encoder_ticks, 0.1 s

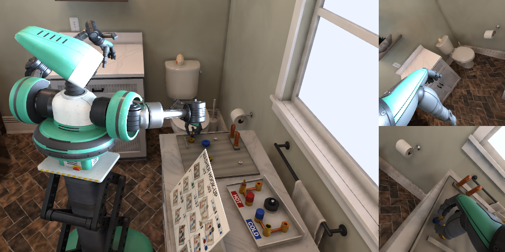R joints 81 54 -105 88 46 -77 114, 529 -379 843, -1 0 -100, 42 -91 0, 26, tips 15 27 124, 23 67 126, 6 68 125, -10 41 66, -21 39 60. L joints 94 31 -55 104 62 -109 58, 490 82 1238, 0 0 -100, -100 0 0, 96, tips 15 12 123, 21 -106 124, 4 -106 125, -13 -107 122, -28 -104 102. Torso joints 308. Base. Camera -918 -646 1884, 81 16 -56, 22 -97 4
2974,2663,853,3046,2572,1172,3342,26,15,27,124,23,67,126,6,68,125,-10,41,66,-21,39,60,3115,2406,1419,3233,2753,813,2713,96,15,12,123,21,-106,124,4,-106,125,-13,-107,122,-28,-104,102,308,0,0,2048

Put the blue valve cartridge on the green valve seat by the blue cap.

2957,2653,851,3029,2563,1187,3351,18,15,31,124,23,64,125,6,67,125,-10,41,65,-21,39,59,3114,2406,1419,3233,2752,813,2714,96,15,12,123,21,-106,124,4,-106,125,-13,-107,122,-28,-104,102,308,0,0,2048
